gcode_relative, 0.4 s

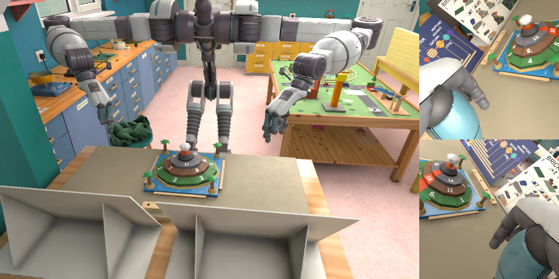R 578 -314 165, 0 0 -100, 76 65 0, 40, tips 21 17 154, 21 99 155, 8 54 92. L 577 314 166, 0 0 -100, -77 64 0, 40, tips 21 -16 153, 21 -99 155, 9 -55 93. Base. Camera 1430 183 648, -85 -10 -52, -12 99 0

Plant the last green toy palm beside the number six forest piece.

M2
